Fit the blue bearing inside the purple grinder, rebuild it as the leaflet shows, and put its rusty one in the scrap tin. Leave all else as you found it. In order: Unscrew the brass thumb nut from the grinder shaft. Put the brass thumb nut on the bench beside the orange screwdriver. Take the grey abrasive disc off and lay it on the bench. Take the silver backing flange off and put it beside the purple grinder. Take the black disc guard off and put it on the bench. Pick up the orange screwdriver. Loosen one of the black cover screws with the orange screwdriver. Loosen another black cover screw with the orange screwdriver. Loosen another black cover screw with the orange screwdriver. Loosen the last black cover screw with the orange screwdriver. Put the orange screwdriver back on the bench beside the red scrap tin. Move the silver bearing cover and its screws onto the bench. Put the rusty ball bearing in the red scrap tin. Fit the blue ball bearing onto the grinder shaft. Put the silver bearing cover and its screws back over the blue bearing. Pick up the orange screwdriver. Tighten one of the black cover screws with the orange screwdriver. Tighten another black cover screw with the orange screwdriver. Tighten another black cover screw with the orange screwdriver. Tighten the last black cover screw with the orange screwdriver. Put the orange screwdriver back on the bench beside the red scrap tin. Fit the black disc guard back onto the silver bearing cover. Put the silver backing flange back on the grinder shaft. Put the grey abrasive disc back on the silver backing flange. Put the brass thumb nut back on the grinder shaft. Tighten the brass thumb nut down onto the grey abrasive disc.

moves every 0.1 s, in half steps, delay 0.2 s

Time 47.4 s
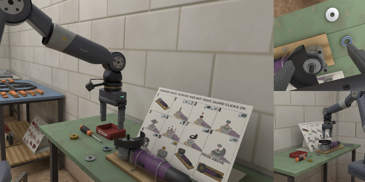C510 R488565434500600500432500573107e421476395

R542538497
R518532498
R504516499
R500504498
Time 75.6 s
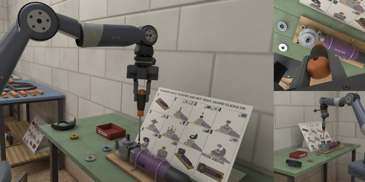C510 R506543436500600500596500471031e431483397

hold
R497506497
R497514497500492500500
R500510498500452500500
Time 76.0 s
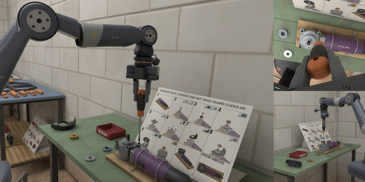C510 R506543436500600500594500467031e432483398

R502504498500408500500
R502504498500386500500
R502504500500382500500
R502504500498382500500
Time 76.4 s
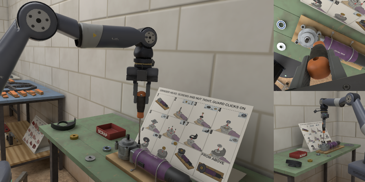C510 R507545436500600500597500523031e432483398

R500504500498382500500
R500504500500382500500
R500504500500382500500
R500504502498380500500
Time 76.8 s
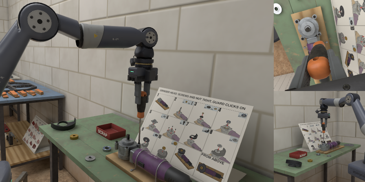C510 R507545436500600500554500584031e432483398

R498504502498384500500
R498504500498384500500
R498504500500382500500
R498504498500380500500
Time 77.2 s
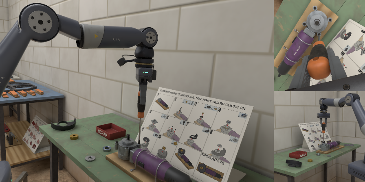C510 R507545437500600500459500591031e432484398

R496504501498380500500
R496504501498382500500
R496504499498382500500
R497504497500380500500
